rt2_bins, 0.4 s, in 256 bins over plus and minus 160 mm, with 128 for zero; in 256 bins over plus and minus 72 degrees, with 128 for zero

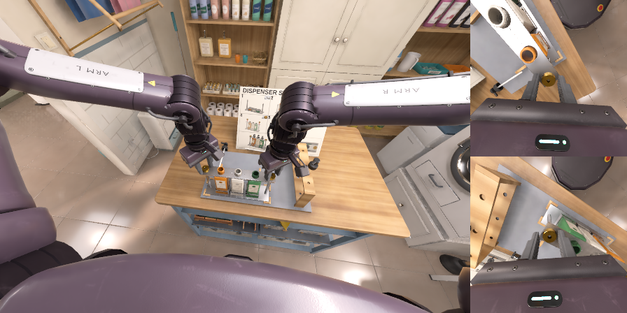R 427 -81 1048, 0 0 -100, -57 82 0, 34. L 425 156 1048, 0 -1 -100, -76 65 -1, 34. Base. Camera 131 10 1511, 61 8 -79, 13 -99 0

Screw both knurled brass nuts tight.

0 128 128 128 128 128 219 177 128 128 128 128 128 219 177 128 128 128
